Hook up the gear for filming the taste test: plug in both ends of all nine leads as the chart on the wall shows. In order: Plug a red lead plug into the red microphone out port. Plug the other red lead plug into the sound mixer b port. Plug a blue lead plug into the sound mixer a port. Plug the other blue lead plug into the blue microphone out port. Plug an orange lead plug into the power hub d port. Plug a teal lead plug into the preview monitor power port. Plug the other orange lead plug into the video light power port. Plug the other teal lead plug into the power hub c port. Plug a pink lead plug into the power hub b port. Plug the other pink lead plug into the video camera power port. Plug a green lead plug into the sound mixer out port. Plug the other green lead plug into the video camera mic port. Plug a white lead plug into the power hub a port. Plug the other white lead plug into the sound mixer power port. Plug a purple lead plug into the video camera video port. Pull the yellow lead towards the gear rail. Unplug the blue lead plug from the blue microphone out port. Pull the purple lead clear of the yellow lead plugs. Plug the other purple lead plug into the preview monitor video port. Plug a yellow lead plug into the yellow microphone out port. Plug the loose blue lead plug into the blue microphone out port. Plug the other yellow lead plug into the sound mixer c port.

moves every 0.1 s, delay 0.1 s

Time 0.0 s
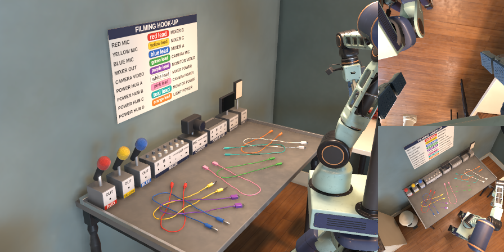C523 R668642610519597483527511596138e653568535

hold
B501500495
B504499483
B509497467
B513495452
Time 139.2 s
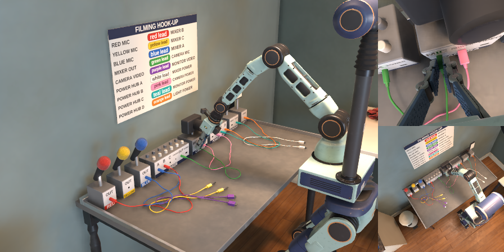C523 R509714687460587530561501579010e587591633

hold
hold
R501499499500500500523
hold
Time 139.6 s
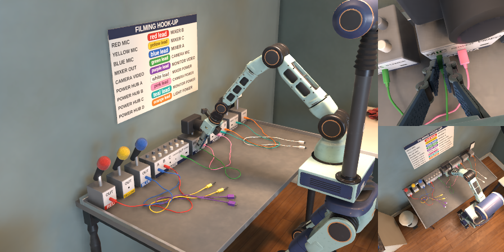C523 R509714687459586530561500579011e587590632

hold
hold
hold
hold
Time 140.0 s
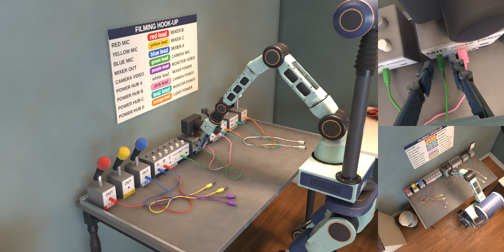C523 R509714686459586530561501580034e588590632

R500499500
R503494500500501500500
R508488499500503500500
R520482500500509500500
R531480502500516500500
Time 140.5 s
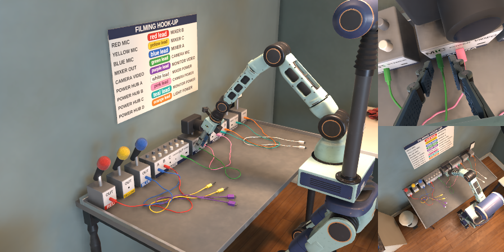C523 R512710686460586532563501577034e590586628

R539484504500522500500
R543490506500526500500
R544495508500528500500
R544497509500528499500
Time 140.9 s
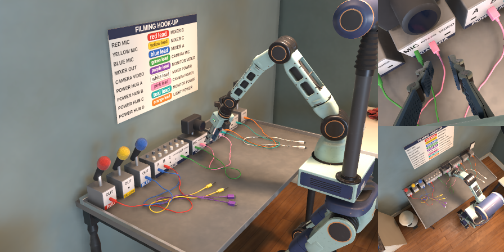C523 R529705688472586542585502552034e589581613

R545498510501529499500
R545498510501529499500e490505477
R544499510500528499500e491506484
R544500511500528499500e489507487
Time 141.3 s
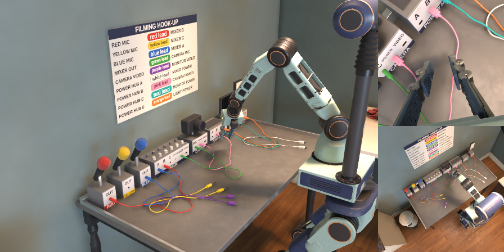C523 R548704692492586550599502513034e586582603

R544500510500528499500
R544500510501529500500
R544501510500529500500
R544501510500528499500
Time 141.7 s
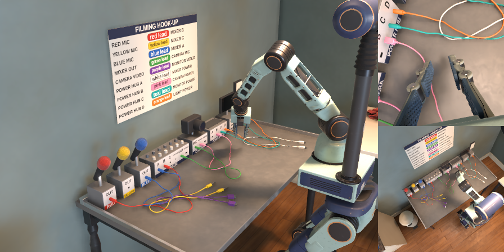C523 R567704696513587548596502471034e582586601

R545500511500528499500
R544500511500528500500
R544500512500527500500
R544501512500527500500
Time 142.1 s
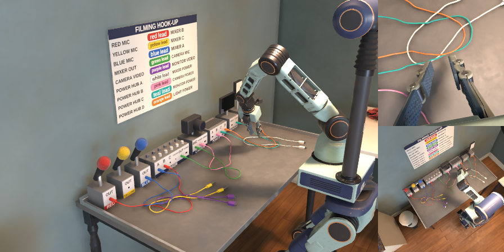C523 R587704701531587538575502434034e578590607

R545501512500528500500
R544502511499528499500
R544502512499527499500
R545503512500527500500
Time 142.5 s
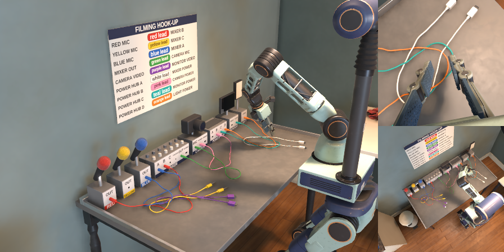C523 R606705705544587521542501409034e575596619

R546504512500527500500
R545505512500527500500
R545506512500527500500
R546508512500527500500
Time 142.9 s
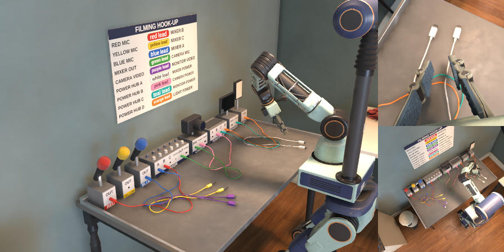C523 R626707710549587501501500400034e578604637

R542510511500525500500
R537512510500522500500
R525513507500515500500
R514512504501508500500
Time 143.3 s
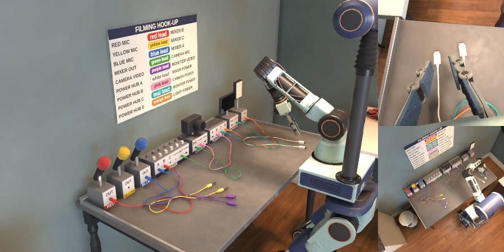C523 R643711715546587483466500406034e585613653

R505506501501503500500
hold
R500500500
hold
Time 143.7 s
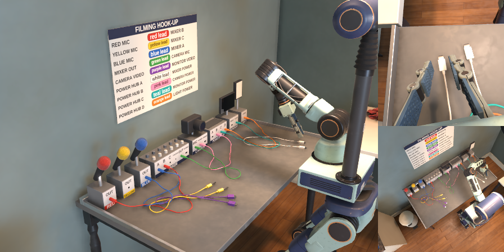C523 R645714716545587482462500408034e585614655

R500501500500500500500
R500503500500502500500
R501507500500504500500
R501516500500505500500
R501523500500504500500
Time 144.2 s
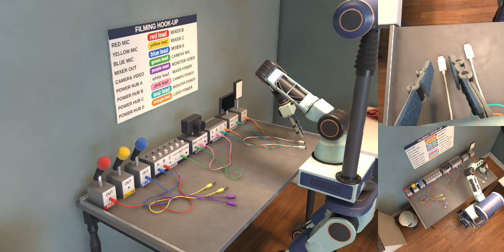C523 R646716716545587480458500409034e586617657

R501521501
R501514500
R500507500500500500500
hold
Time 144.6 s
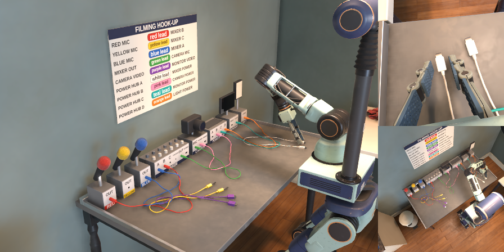C523 R646723716544587478456500410034e586621659

hold
R499501500500500500490
R499501500500500500490
R499501500500500500490
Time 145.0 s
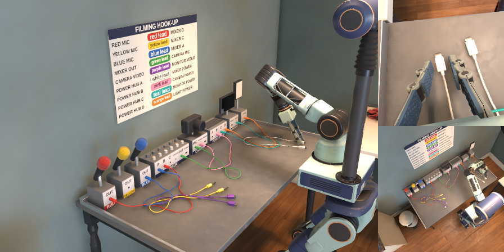C523 R646723716544587478456500410028e586621659

R499501500500500500476
hold
R500499500
R499493500500499500500
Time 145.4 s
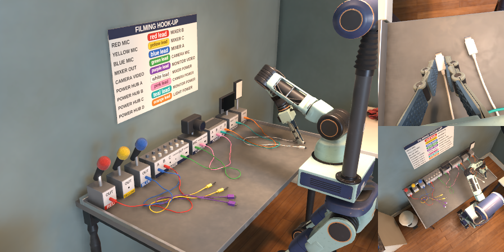C523 R646723716545587478456500410016e585621659

R496484500500497500500
R488473499500491500500
R479467498500484500500
R470467498500477500500
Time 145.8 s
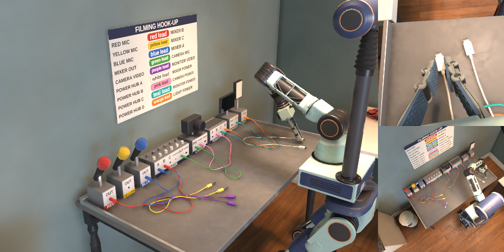C523 R642715716546587483465500406016e583612652

R465472498500473499500
R462478497500471499500
R461483497500470499500
R460488497500470500500
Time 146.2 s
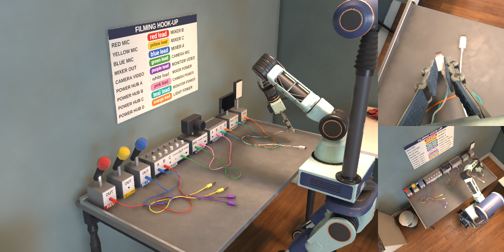C523 R627704714550587503505501400016e578601633

R460492497500469500500
R461494497500469500500
R461496497500469500500
R461499498500469500500
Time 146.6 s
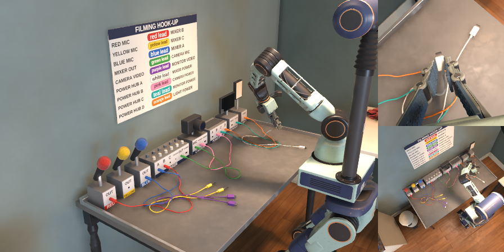C523 R609700713543587526550501413016e579592620

R462500498500469500500
R461501498499468500500
R462501499500469500500
R462501499500469500500
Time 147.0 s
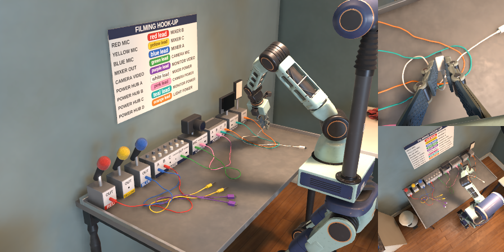C523 R592701713527586543584500446016e584586614

R462501498500469500500
R462502499499469501500
R461503500499468501500
R462505500499468500500
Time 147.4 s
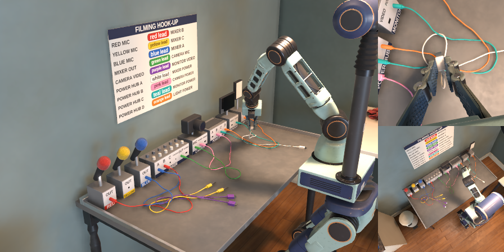C523 R575701712505586550600500491016e592580617

R463506499500468500500
R463508500499469501500
R462510500499469501500
R462513501499469501500
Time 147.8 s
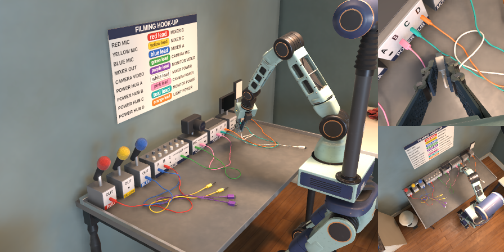C523 R559704712482586547593499537016e601579630

R462516501499469501500
R464518504499472501500
R467518506499478502500
R475515507499486502500
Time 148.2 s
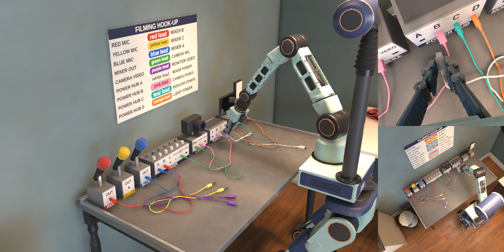C523 R543711714464586535569499573016e610587650

R485511507499493501500
R493507504
hold
hold
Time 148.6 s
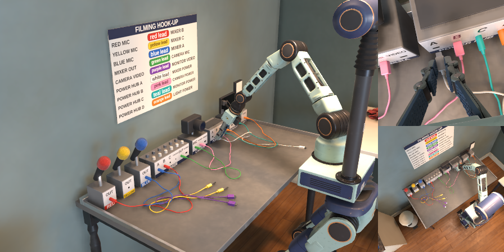C523 R537714716460586531561500579016e611592655

hold
R500500500500500500500
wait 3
R498499500
R496498501501500500500
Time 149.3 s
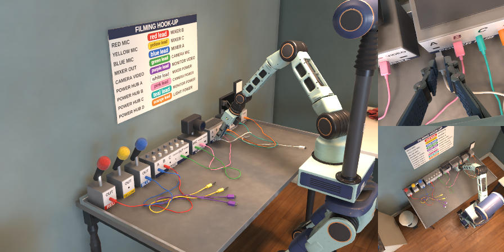C523 R536714716460586531561500579016e611592655

R495499502
R495500503
R496500504
R496500503
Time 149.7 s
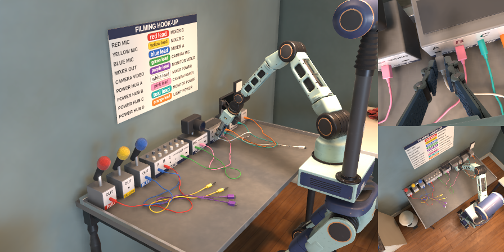C523 R534714717460586532561499579016e609592655

R495499503
R494499504
R493499505
R492499506
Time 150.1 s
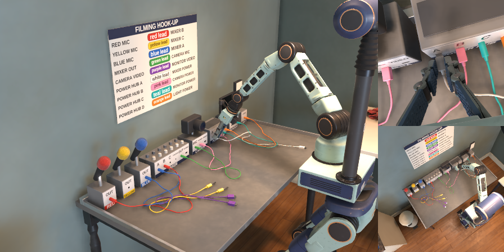C523 R534714718461587531561499579016e609593656

R492499506
R490499507
R489499508
R490499507
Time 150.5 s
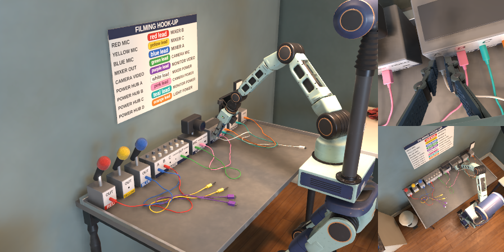C523 R533714719462587530561499579016e608594656

R492499507
R494499505
R495499503
R497499502
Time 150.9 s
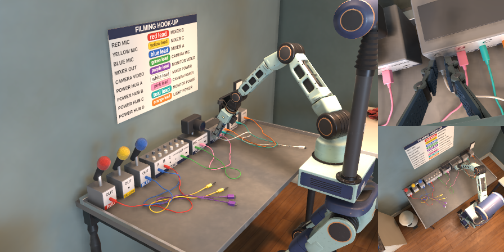C523 R533714719461587531561499579016e608594656

R499500501
R500500500
hold
hold
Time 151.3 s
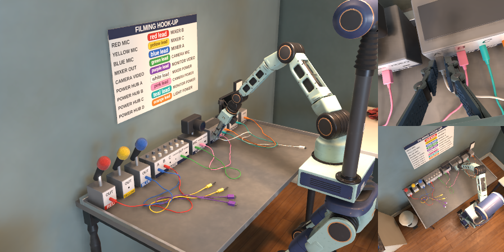C523 R533714719460586532561499579016e609593656

R500499500500500500518
hold
hold
hold
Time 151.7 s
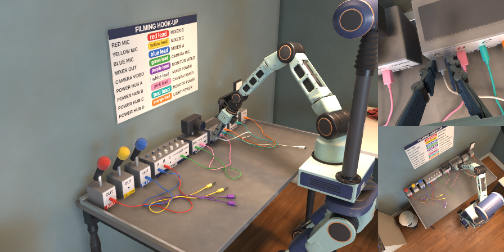C523 R533714719460586532561499579034e609593656

hold
hold
R501498499
R504492498500501500500
R511485496500505500500
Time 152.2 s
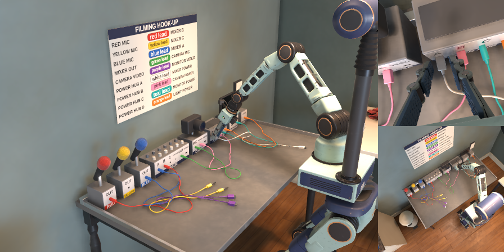C523 R533712718460586532561499579034e609592655

R523481492500513500500
R532482490500521500500
R537487490500527500500
R541492492500531499500
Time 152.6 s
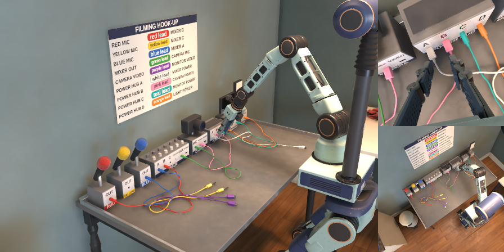C523 R546705714470586541581500559034e605582639

R542495493500533499500
R541496493501534500500
R541498493501534500500
R541498493501533499500
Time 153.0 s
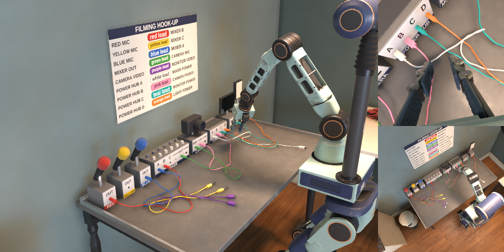C523 R564704710492586550599502514034e593580620

R541498494501533499500
R541499494500533499500e479512480
R541500494500533499500e481512487
R541501495500534499500e481514492
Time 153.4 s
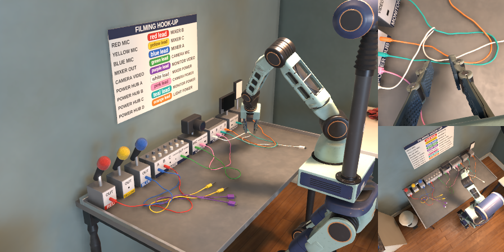C523 R582704707516586548594502465034e585584610

R540501495500533499500
R541501495500533500500
R542501494500533500500
R542501495500532500500
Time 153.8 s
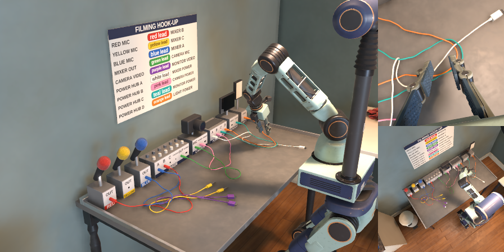C523 R600704705536587534566502425034e579590611

R541502495500532500500
R542502495500532500500
R542503496499532500500
R543505496499532500500
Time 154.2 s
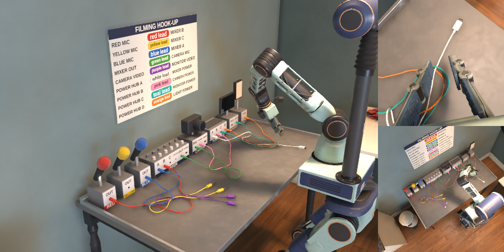C523 R618705702548587513523502403034e576596621

R543507496500532500500
R541509495500531500500
R539511496500529500500
R532513497500524500500
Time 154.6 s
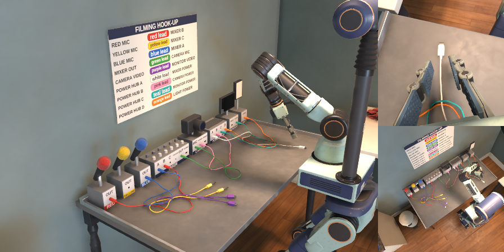C523 R636709700548587489476501403034e578603636

R520513498500515500500
R510511499500507500500
R504506499500503500500
hold
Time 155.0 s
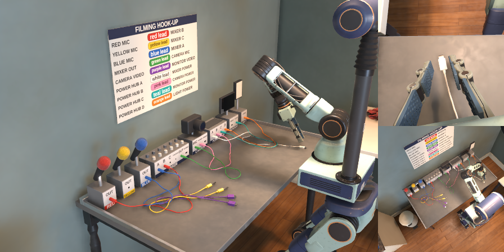C523 R642713700546587482461501408034e580607643

hold
R500504500500500500500
R501510499500502500500
R501518499
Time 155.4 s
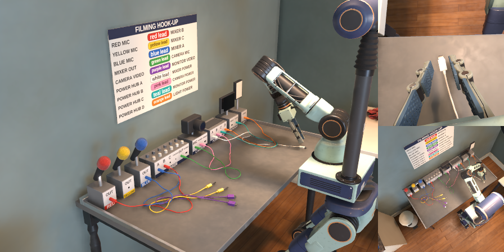C523 R642716699545587481460501408034e579608644

R501523500500501500500
R501520500
R500513500
R500506500
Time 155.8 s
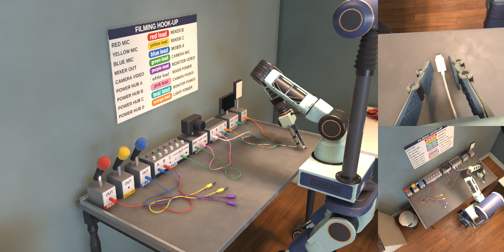C523 R642723699545587480459501409034e579613648

hold
hold
R499501500500500500466
hold
hold
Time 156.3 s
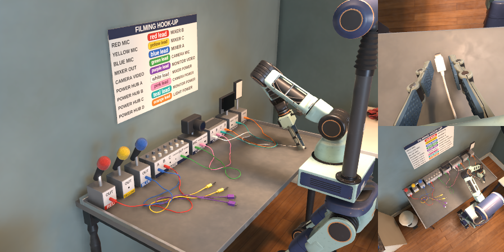C523 R642723699545587480459500409032e579613648

hold
R500500500
R500499500
R499492500500499500500
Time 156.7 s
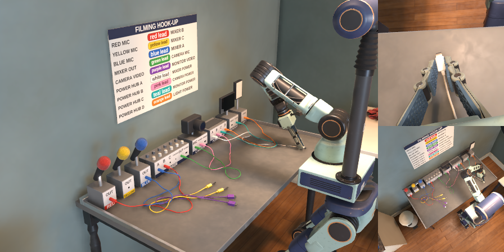C523 R642724699545587480459500409016e579613648

R496484499500497500500
R487474496501491500500
R478468494500485500500
R469469491500480499500
